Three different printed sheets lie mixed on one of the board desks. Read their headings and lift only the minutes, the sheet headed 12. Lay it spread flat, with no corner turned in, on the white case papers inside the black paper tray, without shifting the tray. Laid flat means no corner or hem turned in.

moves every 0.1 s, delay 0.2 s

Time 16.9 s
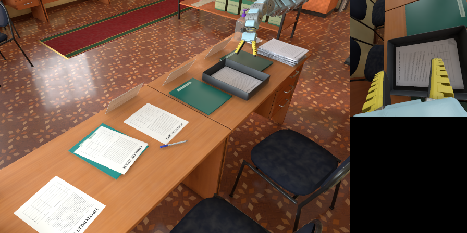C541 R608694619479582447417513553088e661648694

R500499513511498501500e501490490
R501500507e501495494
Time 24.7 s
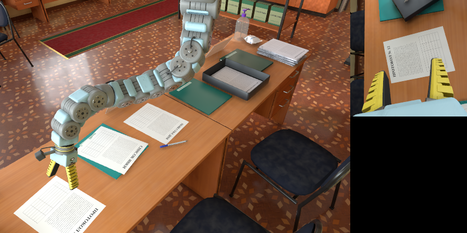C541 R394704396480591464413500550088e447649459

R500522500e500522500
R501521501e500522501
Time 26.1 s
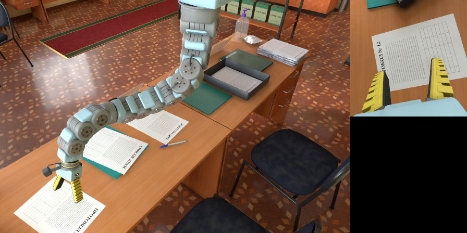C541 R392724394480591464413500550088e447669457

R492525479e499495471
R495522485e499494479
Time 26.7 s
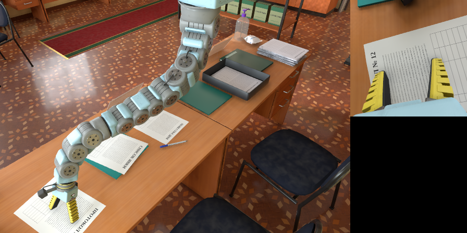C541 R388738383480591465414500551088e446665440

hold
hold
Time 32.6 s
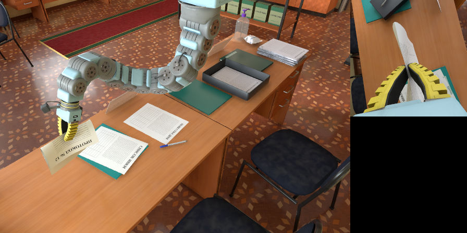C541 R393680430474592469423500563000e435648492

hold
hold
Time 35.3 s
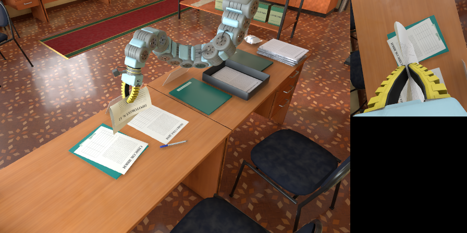C541 R448680489475592470423500564000e487648548

B429501500
B428501500
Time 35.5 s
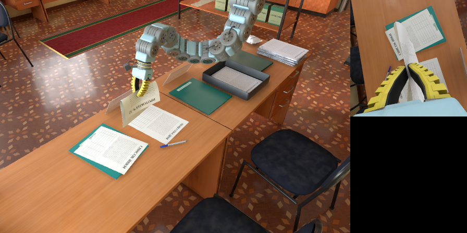C541 R458680501475592470423500564000e498648559

B427501500
B427501499
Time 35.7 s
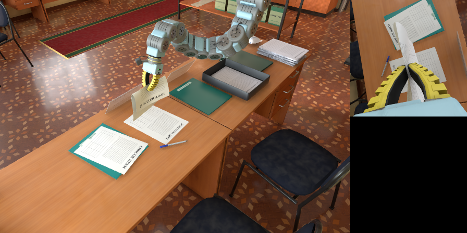C541 R469680512475592470423500564000e508648571

B426501499
B427501500
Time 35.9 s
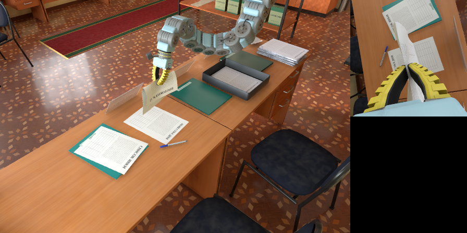C541 R480680524475592470423500564000e520648583

B427501500
B427501500
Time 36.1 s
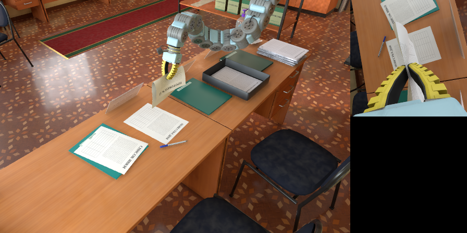C541 R491680537475592470423500564000e531648595

B428501500
B429501500
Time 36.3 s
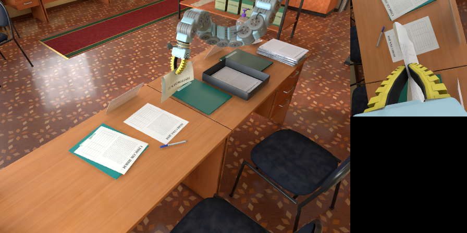C541 R503680548475592470423500564000e542648607

B431501499
B432501499
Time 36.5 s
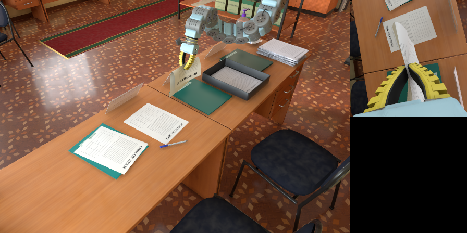C541 R511680557475592470423500564000e553648619

B434501500
B436501500
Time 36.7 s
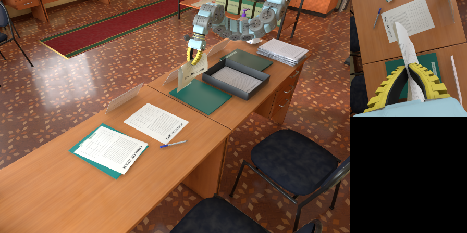C541 R524680572475592470423500564000e564648630

B438500500
B441500500
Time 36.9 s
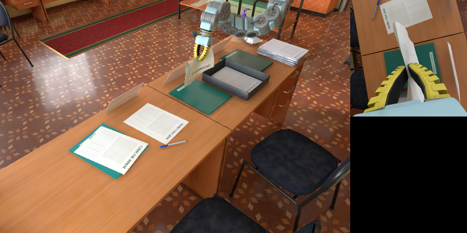C541 R534680582475592470423500564000e574648641

B444501500
B447501499
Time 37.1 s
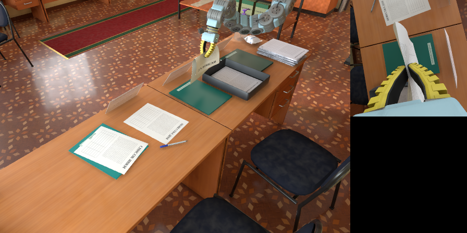C541 R541680590475592470423500564000e583648651

B450501499
B453500500
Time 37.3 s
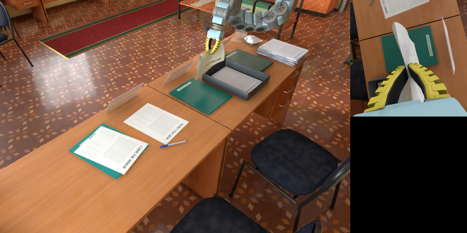C541 R550680599475592470423500564000e592648660

B456500500
B460501500
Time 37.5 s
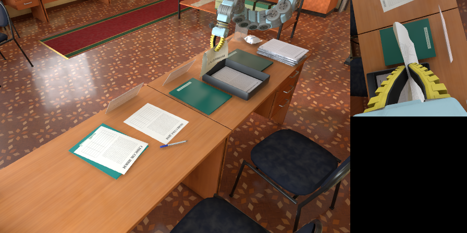C541 R559680610475592470423500564000e600648669

B464500500
B468500500
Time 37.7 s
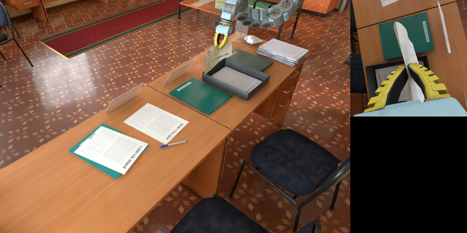C541 R564680615475592470423500564000e607648676

B472501500
B476500500
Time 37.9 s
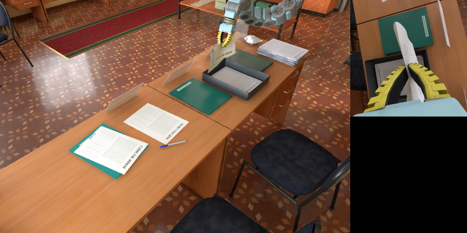C541 R571680622475592470423500564000e612648682

B481500500
B485500500
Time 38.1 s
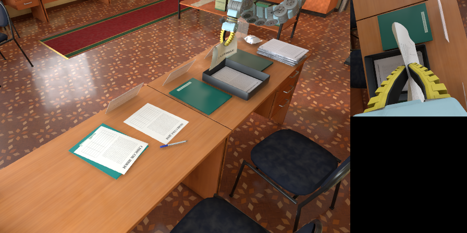C541 R575680625475592470423500564000e617648687

B489500500
B493501500
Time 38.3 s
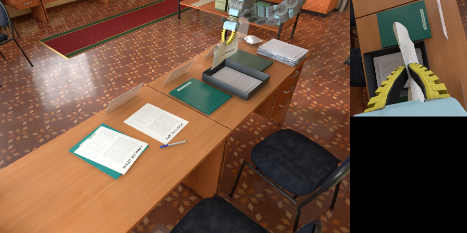C541 R577680629475592470423500564000e620648690

hold
hold
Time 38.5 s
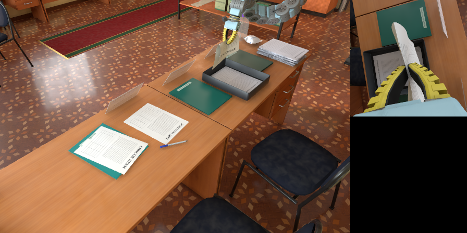C541 R580680631475592470423500564000e622648692

hold
hold
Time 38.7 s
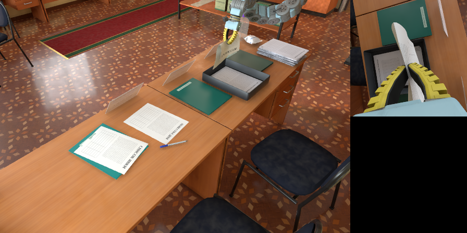C541 R580680631475592470423500564000e622648692

hold
hold
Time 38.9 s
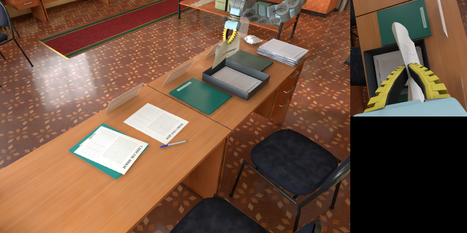C541 R580680631475592470423500564000e622648692

hold
hold
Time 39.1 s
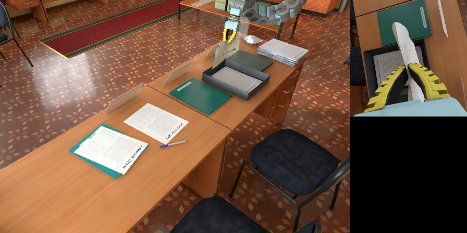C541 R580680631475592470423500564000e622648692

hold
hold
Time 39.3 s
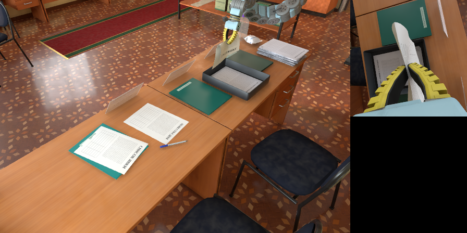C541 R580680631475592470423500564000e622648692

hold
R501510499
R502521498
R504529497
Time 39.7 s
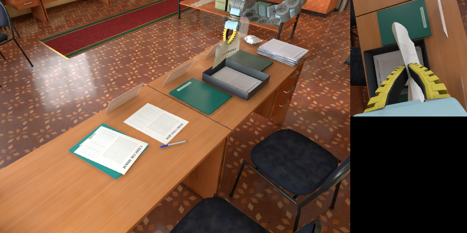C541 R580680631475592470423500564000e622648692

R506532495
R512532490
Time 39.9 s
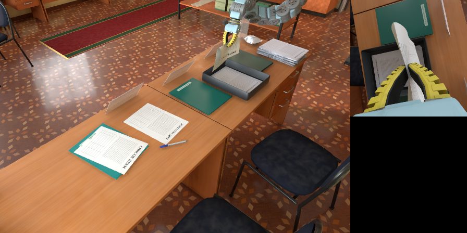C541 R580686630475592470423500564000e623651692

R517529484
R521526481
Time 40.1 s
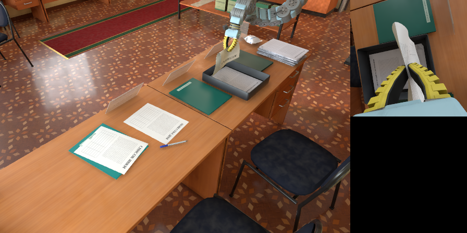C541 R582693629475592470423500564000e625656692

R522523480
R521522481
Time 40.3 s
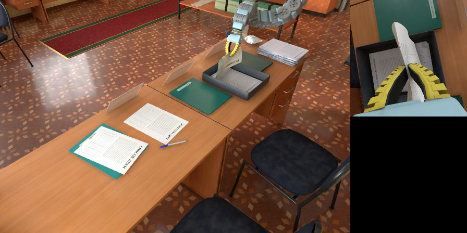C541 R585698626475592470423500564000e627660691

R518522484
R514521488
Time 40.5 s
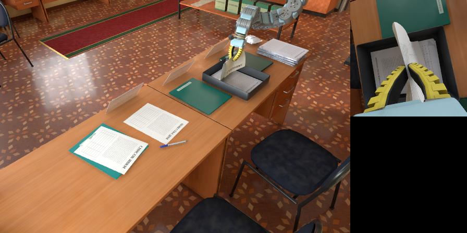C541 R590704621475592470423500564000e630664688

R509518491
R506513493
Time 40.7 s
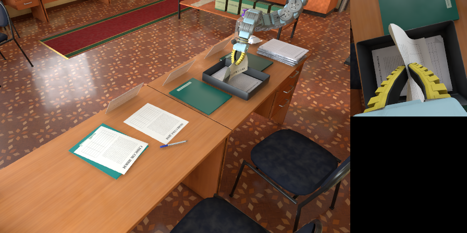C541 R595710617475592470423500564000e633668686

R504510496
R502506499
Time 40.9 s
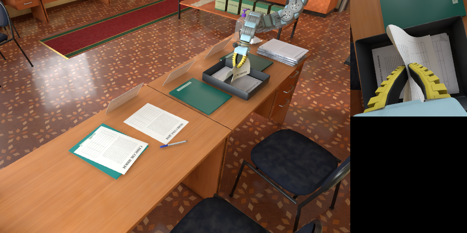C541 R596714615475592470423500564000e635671684

hold
hold
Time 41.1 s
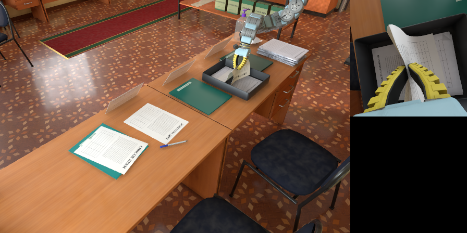C541 R597716614475592470423500564000e636672684

hold
hold
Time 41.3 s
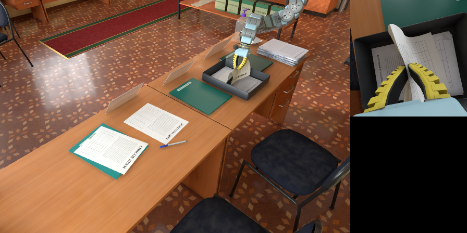C541 R597716614475592470423500564000e636672684

hold
hold
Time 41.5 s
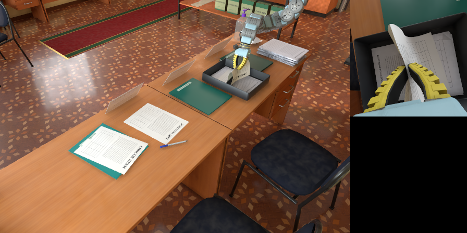C541 R597716614475592470423500564000e636672684

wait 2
R500500500500500500540
R500500500500500500540
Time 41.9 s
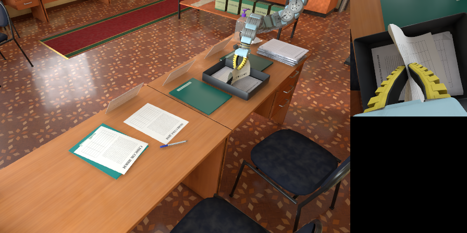C541 R597716615475592470423500564000e636672684

R500500500500500500540
R500500500500500500540
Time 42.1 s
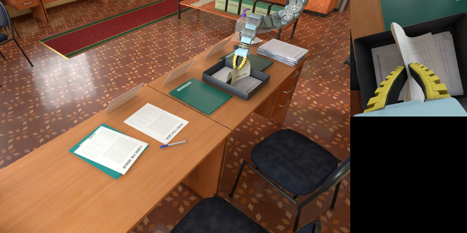C541 R597716615475592470423500564010e636672684

R500500500500500500540
R500500500500500500530
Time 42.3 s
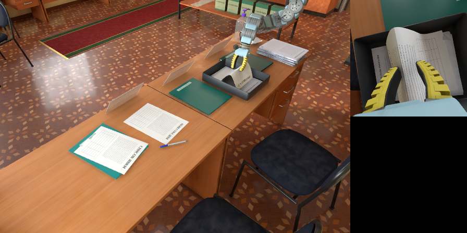C541 R597716615475592470423500564048e636672684

hold
hold
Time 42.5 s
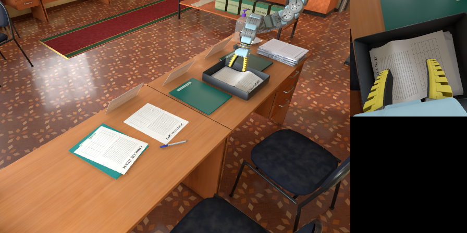C541 R597716615475592470423500564083e636672684

R500498500
R500492500
